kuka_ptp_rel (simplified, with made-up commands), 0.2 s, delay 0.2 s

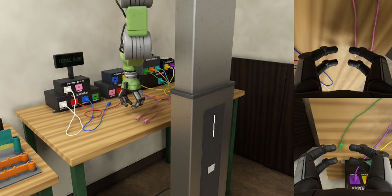R joints 47 3 55 39 40 -119 -98, 405 -549 145, 0 0 -100, -2 100 0, 28, tips 19 -22 131, 18 22 131, -18 22 131, -18 -22 131. L joints -32 -64 60 86 30 -99 77, 226 109 51, 0 1 -100, -96 -26 -1, 24, tips 18 20 131, 18 -19 131, -18 -20 131, -18 20 130. Torso joints 837. Base. Camera -724 810 477, 73 -61 -31, -65 -76 -2

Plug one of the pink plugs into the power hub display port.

R: PTP_REL {A1 0.04, A2 -0.07, A3 0.05, A4 0.05, A5 0.03, A6 -0.03, A7 -0.02}
R: GRIP(28.1)
L: PTP_REL {A1 -3.32, A2 -0.80, A3 -0.55, A4 0.59, A5 -0.68, A6 1.49, A7 3.62}
L: GRIP(24.0)
